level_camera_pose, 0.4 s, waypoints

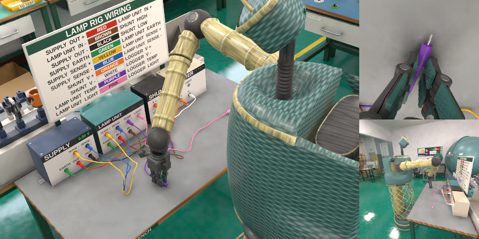R -185 1262 1214, -10 99 7, -62 0 -78, 13. Base. Camera 2064, -5 62 78, 100 8 0
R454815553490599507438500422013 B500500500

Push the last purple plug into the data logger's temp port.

R454809554491599508439500421000
